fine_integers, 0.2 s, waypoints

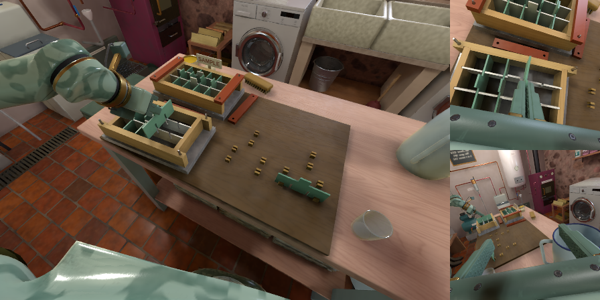R 422 -484 275, 58 80 -13, 81 -59 0, 110. L 477 283 134, 57 -11 -82, -20 -98 -1, 2. Base. Camera 154 16 462, 58 13 -81, 22 -97 0
42218,-48411,27501,-17807,-9035,-15545,11000,47748,28290,13420,29303,-2928,9289,246,0,0,0

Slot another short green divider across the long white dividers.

42264,-48413,27523,-17794,-9097,-15473,11000,47766,28379,13078,29219,-2885,9303,47,-1,-4,-4
